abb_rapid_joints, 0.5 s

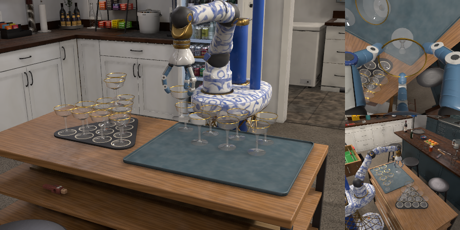R joints -37 47 -57 63 37 88 -16, 609 88 248, 0 -2 -100, 100 8 0, 76, tips 0 -45 146, 40 23 146, -41 23 146. Torso joints 589. Base. Camera 1929 764 633, -84 -45 -31, -47 88 -2
MoveAbsJ [-37.2,47.2,-57.5,62.6,37.3,87.5,-16.0], vmax, fine, tool0;
g_MoveTo 76.5;
Set_thumb [0.0,-45.4,146.0];
Set_index [40.5,23.2,146.3];
Set_middle [-40.5,23.1,146.2];
Set_torso [588.8];
Set_base [0.0,0.0,0.0];

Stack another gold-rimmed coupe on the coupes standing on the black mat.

MoveAbsJ [-37.2,47.2,-57.5,62.6,37.3,87.6,-15.9], vmax, fine, tool0;
g_MoveTo 62.0;
Set_thumb [0.0,-37.8,144.7];
Set_index [27.7,16.2,144.2];
Set_middle [-27.5,15.8,143.6];
Set_base [0.0,-126.6,0.1];
